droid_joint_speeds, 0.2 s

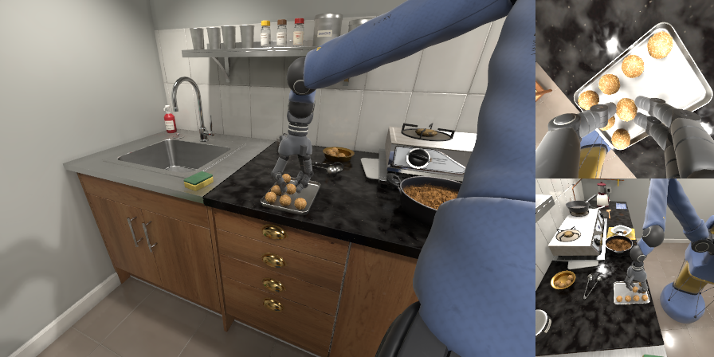R joints -6 133 -6 112 -54 37 -128, 583 -605 50, 3 9 -100, -28 -95 -10, 27, tips 0 -24 176, 15 25 178, -15 25 178. Torso joints 415. Base. Head -43 26. Camera 121 -70 422, 66 -61 -44, -68 -73 0

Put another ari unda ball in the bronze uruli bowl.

[-0.09, 0.15, 0.03, -0.35, -0.05, 0.29, -0.22, 0.92, 0.000, 0.000, 0.000, 0.000, 0.000, 0.000, 0.000, 0.000, 0.000, 0.000, 0.000, 0.000, 0.00, 0.00, 0.00]
